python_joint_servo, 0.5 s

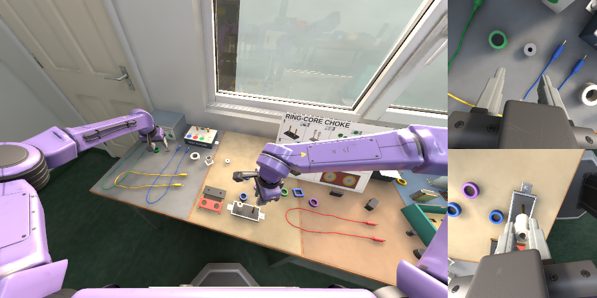R joints 132 41 52 132 88 77 -44, 357 -127 896, 0 0 -100, -99 -14 0, 21. L joints 109 41 52 72 -60 -66 52, 662 329 847, 29 4 -96, 12 -99 0, 50. Torso joints 675. Base. Head 0 47. Camera 129 0 1391, 68 0 -73, 0 -100 0
right.servo_j([2.308, 0.714, 0.909, 2.297, 1.538, 1.352, -0.773])
right.gripper.move(0.021)
left.servo_j([1.894, 0.716, 0.900, 1.262, -1.044, -1.151, 0.911])
left.gripper.move(0.050)
torso.move(0.675)
base.move(0.000, 0.000, 0.000)
head.move(0.001, 0.821)

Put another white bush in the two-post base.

right.servo_j([2.306, 0.714, 0.907, 2.298, 1.536, 1.349, -0.771])
right.gripper.move(0.016)
left.servo_j([1.698, 0.644, 0.981, 0.897, -0.999, -1.073, 0.672])
left.gripper.move(0.053)
torso.move(0.677)
head.move(0.003, 0.820)
